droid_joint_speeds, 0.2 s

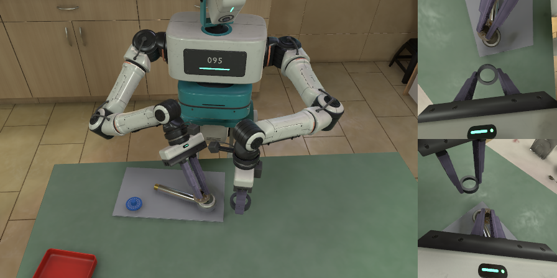R joints 53 24 -49 114 -132 88 22, 512 -11 88, 45 41 -79, 68 -73 0, 15. L joints 85 20 -73 76 -98 103 141, 533 102 88, 0 0 -100, -100 6 0, 59. Torso joints 296. Base. Camera 1171 42 926, -73 -4 -69, -7 100 1

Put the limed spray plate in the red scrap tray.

[0.04, 0.22, 0.17, -0.17, 0.00, -0.02, 0.04, 1.00, 0.00, 0.01, 0.00, 0.01, 0.00, 0.00, 0.00, 0.62, 0.000, 0.000, 0.000, 0.00]
